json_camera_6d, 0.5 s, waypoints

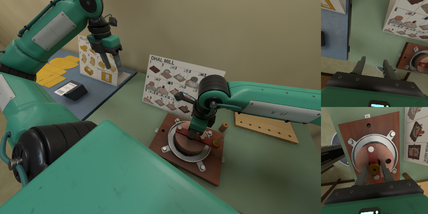R 135 96 441, -1 64 76, 43 -69 58, 43. L -206 -175 472, 0 64 76, 91 31 -26, 53. Base. Camera 548, 0 -64 -76
{"right": {"position": [0.135, 0.096, 0.441], "rotation": [-0.901, -0.335, 0.274, 0.433, -0.687, 0.583], "gripper": 0.043}, "left": {"position": [-0.206, -0.175, 0.472], "rotation": [0.405, -0.700, 0.588, 0.914, 0.307, -0.264], "gripper": 0.053}, "base": [0.000, 0.000, 0.000]}

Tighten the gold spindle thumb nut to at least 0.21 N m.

{"right": {"position": [0.136, 0.095, 0.441], "rotation": [-0.904, -0.328, 0.273, 0.427, -0.692, 0.582], "gripper": 0.003}, "left": {"position": [-0.206, -0.175, 0.472], "rotation": [0.405, -0.700, 0.589, 0.914, 0.307, -0.264], "gripper": 0.053}, "base": [0.000, 0.000, 0.000]}
